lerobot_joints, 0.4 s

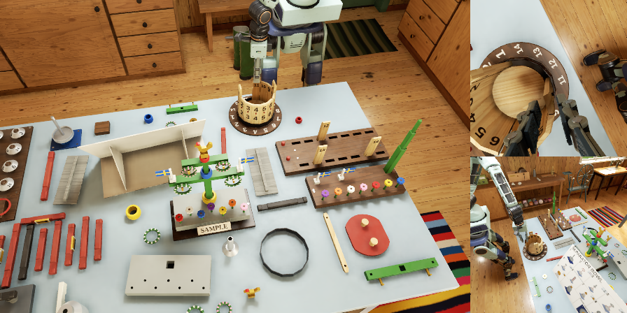R joints 16 34 -31 121 35 33 31, 334 -276 145, 2 0 -100, -97 24 -1, 26. Torso joints 435. Base. Camera 1403 -585 1108, -57 12 -81, 20 98 0
{"j1.pos": 16.1, "j2.pos": 34.3, "j3.pos": -31.3, "j4.pos": 121.3, "j5.pos": 34.5, "j6.pos": 32.6, "j7.pos": 31.1, "grip.pos": 19, "t1.pos": 434.6, "forward.pos": 0.0, "left.pos": 0.0, "turn_left.pos": 0.0}

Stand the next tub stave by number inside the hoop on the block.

{"j1.pos": 6.8, "j2.pos": 28.8, "j3.pos": -37.7, "j4.pos": 116.5, "j5.pos": 26.4, "j6.pos": 42.9, "j7.pos": 41.9, "grip.pos": 19, "t1.pos": 434.5, "forward.pos": -0.1, "left.pos": 0.0, "turn_left.pos": 0.0}
